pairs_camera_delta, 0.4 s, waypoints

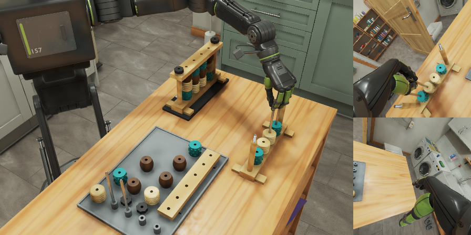R -428 52 857, 2 75 66, 34 62 -71, 96, tips 15 -12 123, 21 106 124, 4 106 125, -13 107 122, -28 104 102. L 299 -39 1184, 3 77 64, -54 -52 66, 0, tips 15 -38 124, 24 -54 125, 6 -51 125, -10 -41 62, -21 -40 56. Base. Camera 938, -2 -75 -66

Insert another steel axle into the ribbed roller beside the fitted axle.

R: position x=+0 y=+0 z=+0 | L: position x=+2 y=+23 z=+15 rotation rx=+1.5 ry=+0.2 rz=+0.3 thumb thumb_x=+0 thumb_y=-3 thumb_z=-1 index index_x=-1 index_y=+3 index_z=-1 middle middle_x=+0 middle_y=+2 middle_z=-1 ring ring_x=+0 ring_y=+1 ring_z=+0 little little_x=+0 little_y=+0 little_z=+0
